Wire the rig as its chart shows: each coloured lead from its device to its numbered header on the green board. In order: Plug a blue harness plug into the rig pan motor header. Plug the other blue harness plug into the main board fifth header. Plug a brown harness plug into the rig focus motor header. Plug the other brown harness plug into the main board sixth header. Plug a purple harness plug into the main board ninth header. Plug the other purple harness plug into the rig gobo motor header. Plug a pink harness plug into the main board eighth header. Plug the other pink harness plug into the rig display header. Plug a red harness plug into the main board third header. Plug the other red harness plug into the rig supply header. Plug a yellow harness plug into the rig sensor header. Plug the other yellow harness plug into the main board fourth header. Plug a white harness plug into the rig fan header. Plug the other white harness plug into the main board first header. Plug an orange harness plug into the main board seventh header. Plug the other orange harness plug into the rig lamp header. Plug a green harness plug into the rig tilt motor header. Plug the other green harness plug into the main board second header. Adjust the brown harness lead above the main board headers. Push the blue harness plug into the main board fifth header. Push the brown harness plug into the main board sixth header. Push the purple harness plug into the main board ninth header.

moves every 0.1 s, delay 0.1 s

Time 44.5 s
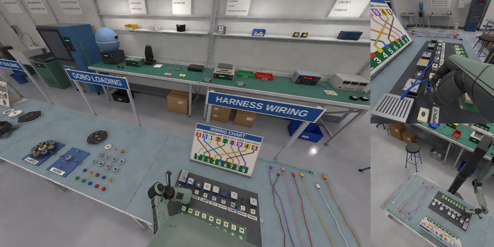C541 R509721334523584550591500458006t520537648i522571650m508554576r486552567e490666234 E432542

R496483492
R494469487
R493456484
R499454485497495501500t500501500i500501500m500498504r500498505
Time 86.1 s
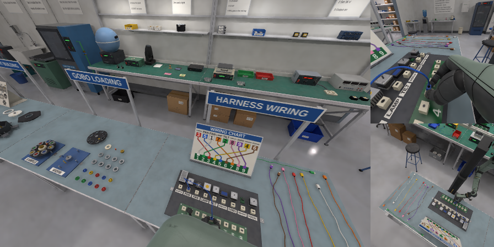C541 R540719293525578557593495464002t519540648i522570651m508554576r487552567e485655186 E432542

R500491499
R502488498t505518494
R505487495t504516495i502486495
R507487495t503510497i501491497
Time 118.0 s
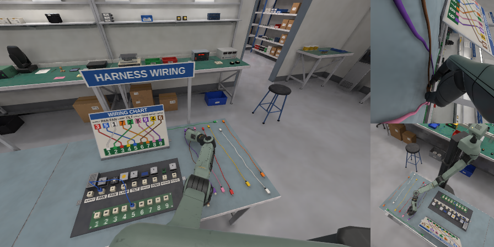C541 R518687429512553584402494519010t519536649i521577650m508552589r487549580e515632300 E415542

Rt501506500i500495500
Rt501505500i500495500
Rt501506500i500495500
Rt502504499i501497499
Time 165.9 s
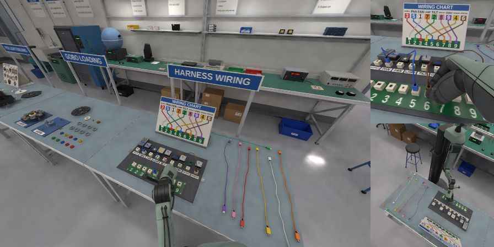C538 R468679353455584532554497584000t520542648i522569650m508552589r487548579e494667228 E451539

Rm500500496r500500496
Rm500500496r500500497
Rm500500496r500500497
Rm500500496r500500497
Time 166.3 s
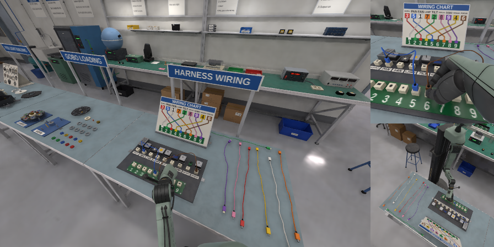C538 R468679353455584532554497584000t520543648i523568650m508553583r487548574e494667228 E451539

Rm500500496r500501497
hold
Rm500500497r500501497
hold
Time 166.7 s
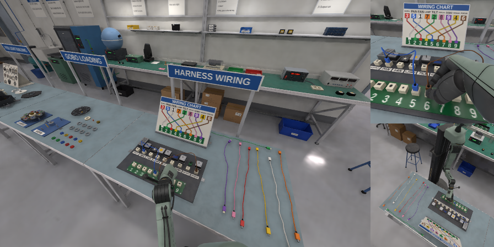C538 R468679353456584532554497584000t520543648i523568650m508553579r487549571e494667228 E451539

Rm500501498r500501498
hold
Rm500501499r500502499
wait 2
R501502501498501503500t503522492i503478491
R501505502496501506500t503527489i504473488
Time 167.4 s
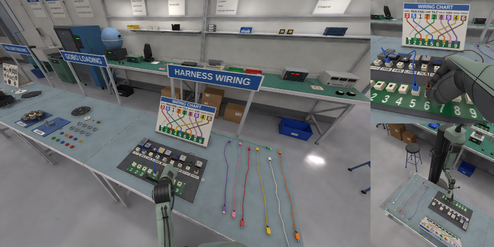C538 R468679353455584532554497584000t520543648i523568650m508554576r487552568e494667228 E451539

R501507502t504528488
R500509501i505472487
R499512500499500500500
R499516500
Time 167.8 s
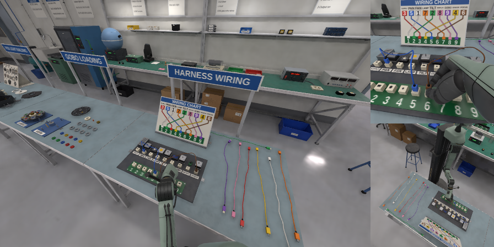C538 R468680354451582530555502583000t521544648i522568650m508554576r487552568e494667230 E451539

R498516500
hold
R499510500
R499507500
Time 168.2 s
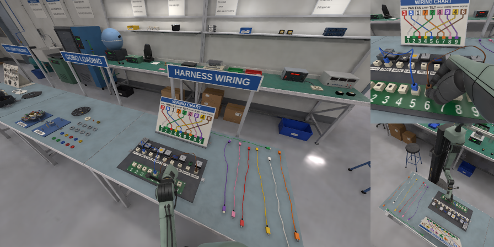C538 R468682354451581531555502583000t521543648i522567650m508554576r487552568e494667230 E451539

R499504500
R499501500
hold
hold
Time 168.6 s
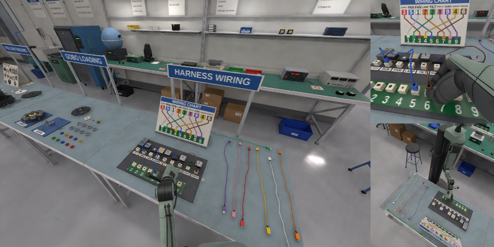C538 R468681353451582530555503583000t520543648i522568650m508554576r487552568e494667230 E451539

Rt502521492i504478491
Rt500507498i501492498
Rt500499500i500501500
hold
Rt500499500
Ri500500499
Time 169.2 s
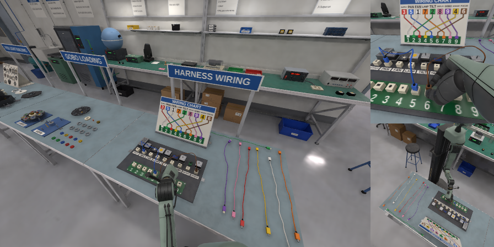C538 R468681353451582529555503583001t520541648i522570650m508554576r487552568e494667230 E451539

Rt500499500i500501500
hold
R501498499
R505488497
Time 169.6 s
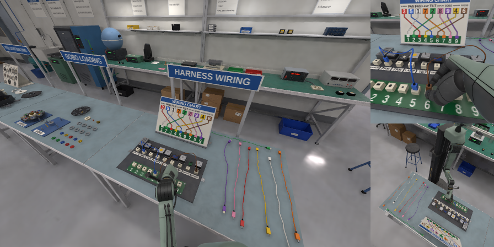C538 R468682353451582529555503583003t520540648i522571650m508554576r487552568e494667230 E451539

R510476494
R515463491
R520454490500501499500i499501500m500500502r500499503
R531458488500503491500m500501505r500499506
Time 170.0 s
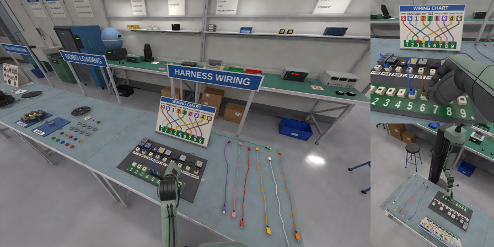C538 R473669350451582530556503583003t520540648i522571650m508554576r487552568e494667231 E451539

R541469485499505483500i500502500m500499505r500499506
R549481484498508478500t500499501i500501500m500499509r500499506
R552489483496510477500r500498505
R553493483494512478500m500501504r500498505
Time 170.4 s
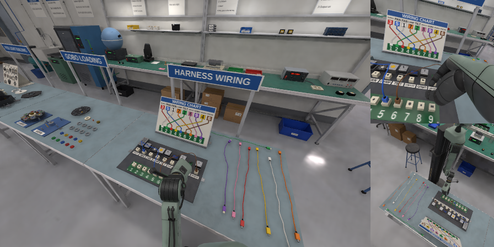C538 R493657343477592532562489577004t520540649i521573650m508553585r487550576e493667235 E451539

R554495482493513479500m500500503r500499503
R554497481493514482500
R554498479493515485500
R554499477492516488500
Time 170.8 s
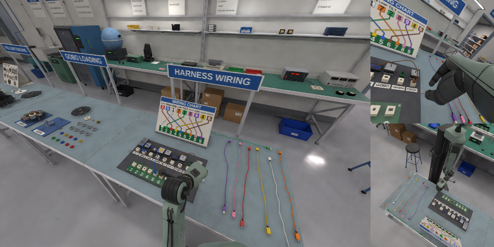C538 R518655335508597524572477566005t520539649i521573650m508553589r487548579e493667236 E451539

R554500476492517489500
R553500475492517491500
R553500474492518493500m500500501
R553500472492519493500
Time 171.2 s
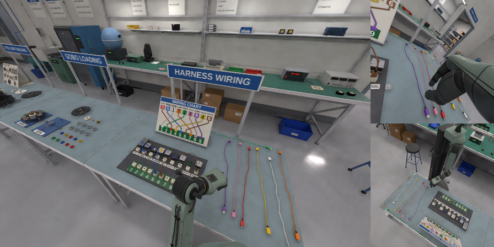C538 R542655323525596509583474550005t520539649i521573650m508553589r487548579e494667238 E451539

R552501471491519494500
R551501470491519495500
R551500469491519495500
R551500468490519496500
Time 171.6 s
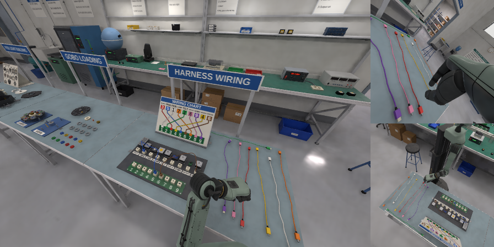C538 R565655309531594489592473528005t520539649i521573650m508553590r487548580e496667243 E451539

R550500467490519497500
R549500465490519498500
R549501464489519499500
R549501463488519500500
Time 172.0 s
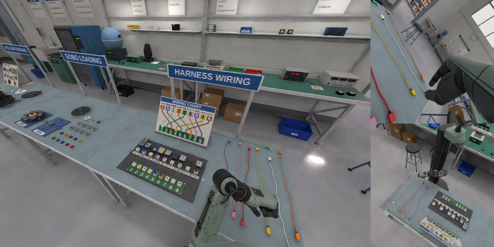C538 R587655293527591468596473505005t520539649i521573650m508553590r487548580e504666251 E451539

R548500462487519501500
R547500461487519502500
R546501460487518504500
R544501461486517506500
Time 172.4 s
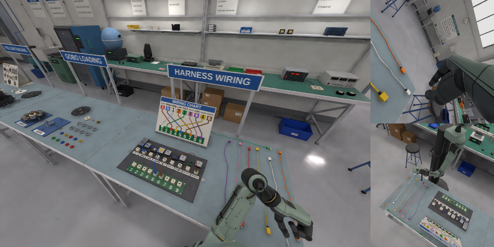C538 R607655275510583446595476482005t520539649i521573650m508553590r487548580e517662258 E451539

R540501463486516507500
R531501471489512506500
R521501480492507504500
R510500490496503502500
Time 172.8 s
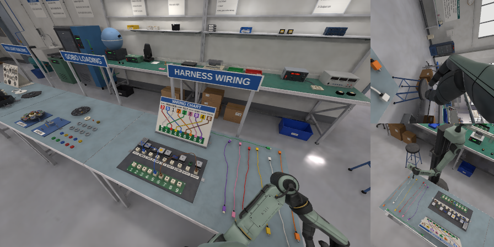C538 R621656260489573432592482465005t520539649i521573650m508553590r487548580e533655263 E451539

R503499497
hold
hold
hold
B505500500
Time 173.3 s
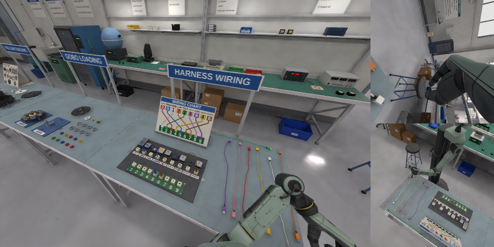C538 R622655258487571431592482464005t520539649i521573650m508553590r487548580e536654263 E452539

B513500500
B522500500
B530500500
B538500500
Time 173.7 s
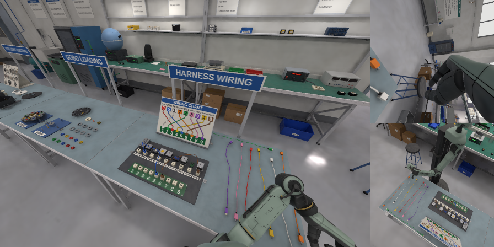C538 R622656259487571431592482464005t520539649i521573650m508553590r487548580e535654263 E451539

B545500499
B550500499
B555500499
B558500500
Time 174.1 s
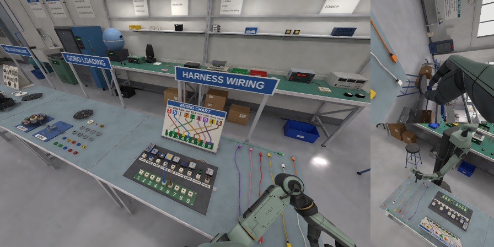C538 R622655259487571431592482464005t520539649i521573650m508553590r487548580e535654263 E451539

B560500500
B560500500
B559500499
B557500499
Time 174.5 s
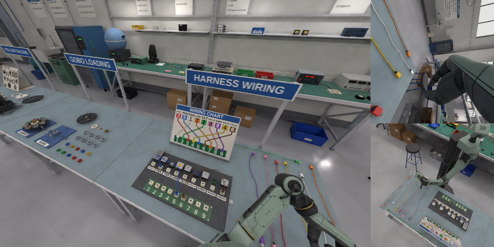C538 R622655258487571431592482464005t520539649i521573650m508553590r487548580e536654263 E451539

B553500499
B547500500
B541500500
B534500500
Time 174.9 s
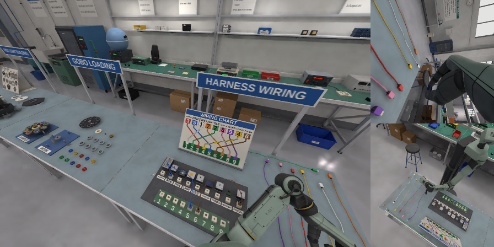C538 R623655258487571431592482464005t520539649i521573650m508553590r487548580e536654262 E452539

B526500500
B517500500
B509500500
hold
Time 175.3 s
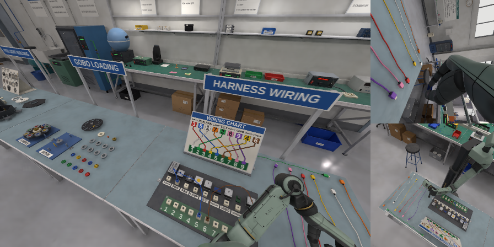C538 R623655258487571431592481464005t520539649i521573650m508553590r487548580e536654262 E452539

hold
hold
hold
E499500
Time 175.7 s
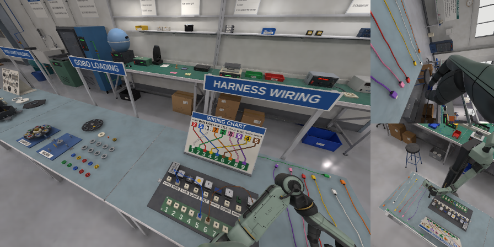C538 R622655258487571431592482464005t520539649i521573650m508553590r487548580e535654263 E451539

E487501
E461504
E428506
E402508
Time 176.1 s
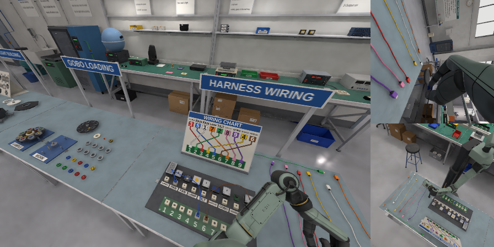C539 R620655265491571430593482469005t520539649i521573650m508553590r487548580e533654265 E448539

E391509
E399508
E427506
hold
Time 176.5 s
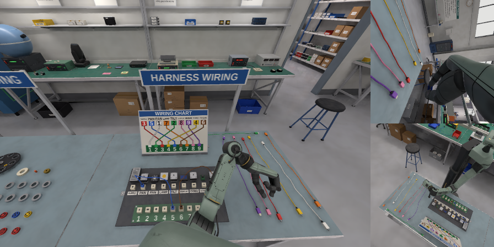C541 R593654312521571433598482512005t520539649i521573650m508553590r487548580e514653275 E423541

hold
hold
hold
hold
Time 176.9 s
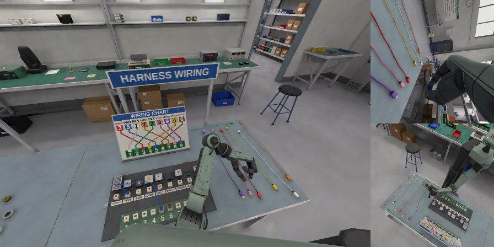C541 R580654324531571437595482525005t520539649i521573650m508553590r487548580e507652276 E415542

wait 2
R499512500497500501500
R498526501494500502500
R497538501491500503500
R497542501490500503500
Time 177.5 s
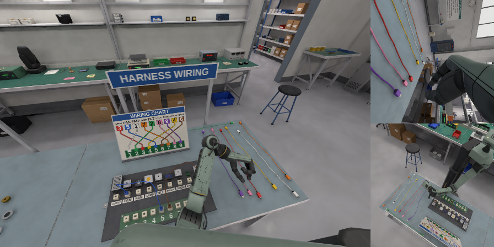C541 R580660324529569433595484526005t520539649i521573650m508553590r487548580e507653276 E415542

R498536501491499503500
R499525501494499503500
R499513500497500502500
hold
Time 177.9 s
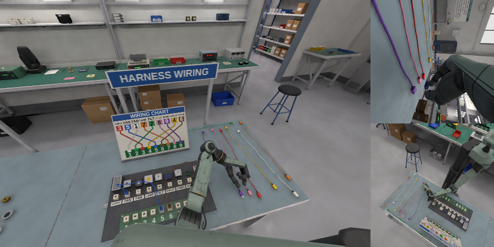C541 R579675324527560425596493528005t520539649i521573650m508553590r487548580e507653276 E415542

hold
R502508493t500499500i500501500
R504516486502499500500t499496500i499505500
R505520485
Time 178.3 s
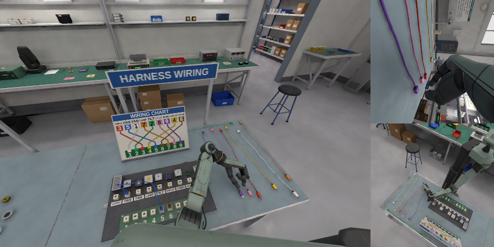C541 R579677323526560424596493528005t520539649i521573650m508553590r487548580e507653275 E415542

R504520489t500497500
R502518494501500500500i500501500
R500514498
R500507500
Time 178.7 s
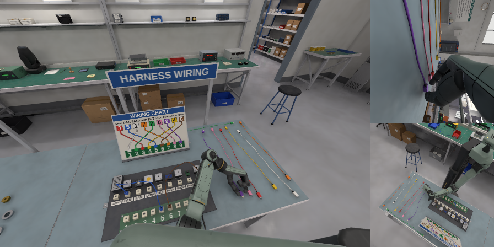C541 R580686318527561426596493528011t519535649i520578650m508553590r487548580e506656269 E415542

hold
hold
Rt502504500i501496500
Rt502506500i501494500
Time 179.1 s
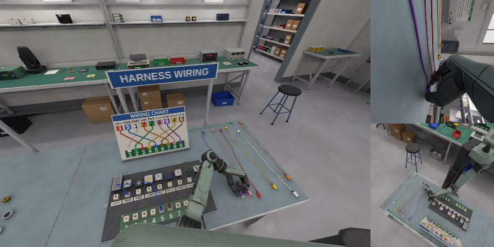C541 R580687318527561426596493528011t518535649i521577650m508553590r487548580e506656269 E415542

hold
Rt502507500i500494500
R500501500t502506500i500494500
Rt502504499i500497499
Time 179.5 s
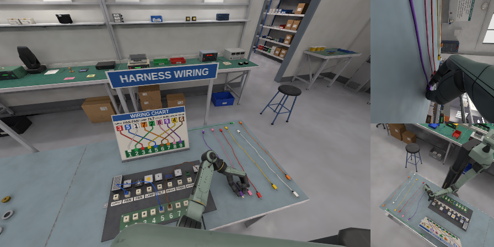C541 R580687318527561426596493528004t518539649i521571651m508553590r487548580e506656269 E415542

Rt503509497i502492497m500500497r500500498
Rt503515495i502486495m500499496r500500496
Rt504516494i503484494
Rt503516495i503483494m500500496r500500496
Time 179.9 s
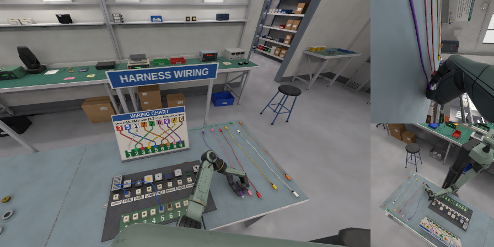C541 R580687318527561426596493528001t518541649i521571650m508552587r487548577e506656269 E415542

Rm500500496r500500497
Rm500500496r500500497
Rm500500496r500501497
hold
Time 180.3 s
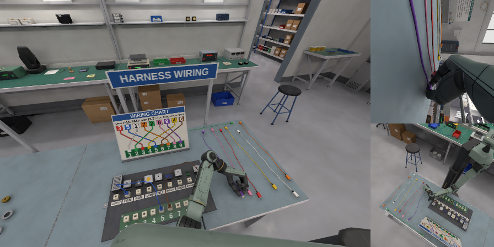C541 R580687318527561426596492528001t518541648i522571650m508552582r487548573e506656269 E415542

Rm500500496r500501497
hold
Rm500501497r500501497
hold
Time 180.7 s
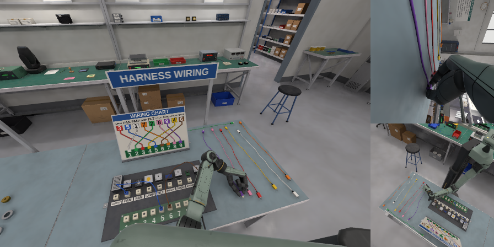C541 R580687318527561426596492528001t518541648i522571650m508553577r487550569e506656269 E415542

hold
R500489500m500501499r500501499
R500476500501500500500
R499461499507500497500t502511497i501488496
R499450498514500495500t502509498i501490497
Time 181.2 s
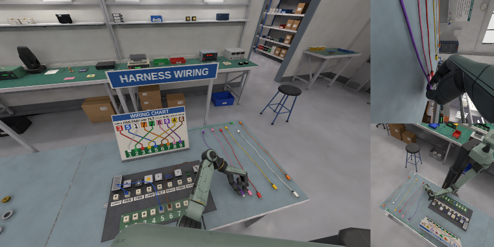C541 R580682318527562426596492528002t518541648i522570650m508554576r487551567e506656269 E415542

R499447497517500494500t502508498i501491497
R499450497517500493500t502510498i501490497
R500462498513501494500t502512497i502488496
R500475499508501496500t502514496i502487496
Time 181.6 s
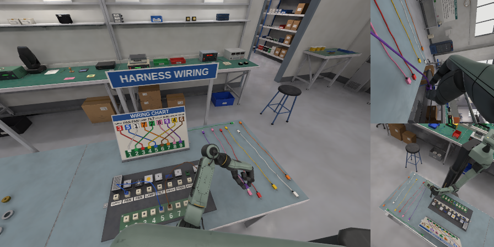C541 R580661318534575443594477525003t518540649i521570650m508554576r487551567e505658266 E415542

R500487499504500498500t503515495i503485495
Rt502510497i502490497
Rt502507498i501492498
Rr500500501
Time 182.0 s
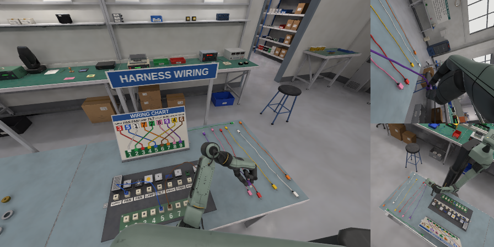C541 R580654318536579450593472523002t518541649i522570650m508554576r487551567e505658266 E415542

Rm500500501
hold
hold
R500499500
R500494500e500494501
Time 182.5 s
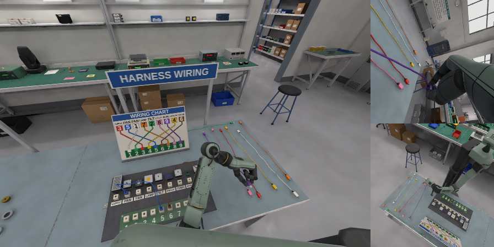C541 R580654318536578449593472523003t518540649i521571651m509554577r487551568e505658266 E415542

R500487500e500486501
R500480500e500480501
R500475500e501478502
R500475500e501478502
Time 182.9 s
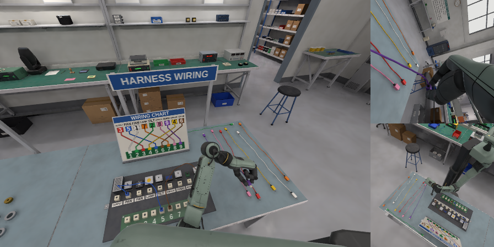C541 R580654318536578449593472523003t518540649i521571651m509554577r487551568e505658266 E415542

R500477500e501479501
R500479500e500480501
R500481499e500480500
R500485499e499481498
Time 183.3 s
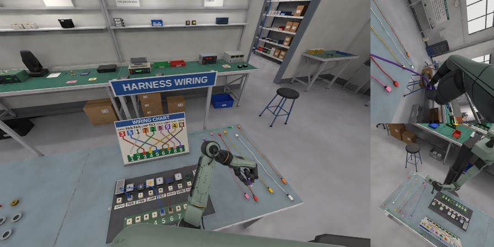C541 R580652318536578449593472523003t518540649i521571651m509554577r487551568e505657267 E415542

R500492500e499486497
hold
hold
hold
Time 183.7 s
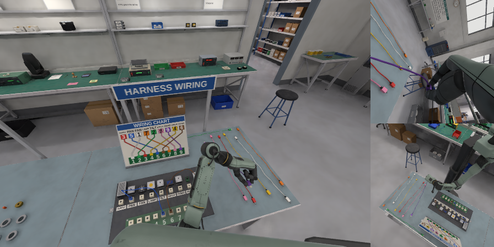C541 R580655318536578449593472523003t518540649i521571651m509554577r487551568e505658266 E415542

hold
hold
hold
hold
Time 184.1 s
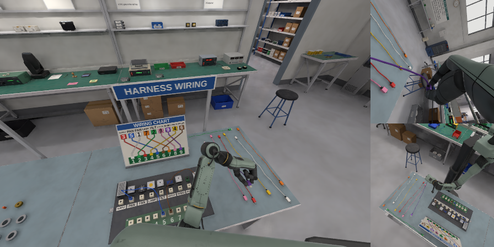C541 R580654318536578449593472523003t518540649i521571651m509554577r487551568e505658266 E415542

hold
R492502497506499499500
R484505494513496497500
R475508490519494497500
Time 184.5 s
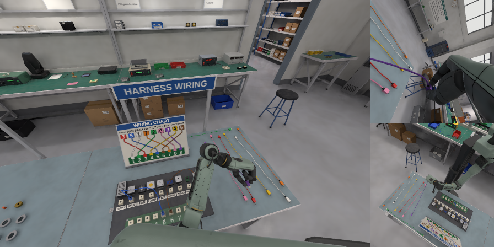C541 R578655317538581455592469522003t518540649i521571651m509554577r487551568e503658264 E415542

R469511488523493498500t501509498i502490497
R466513487524493499500t501510497i502489496
R465514487523493502500t501512497i502487496m500500499
R465514488522493504500t502514496i502486495
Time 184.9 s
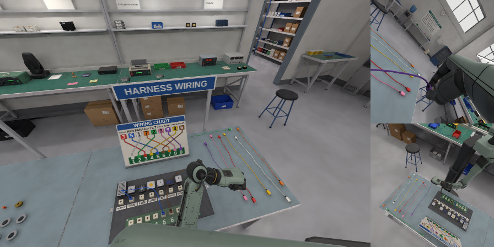C541 R565660314543589489589459520003t518540649i522570650m508554577r487551568e494665243 E415542

R464514488522494506500t503516495i502485494
R463516487521494509500t503517495i502484494r500500499
R462517486521495511500
R459518486521495515500t503516495
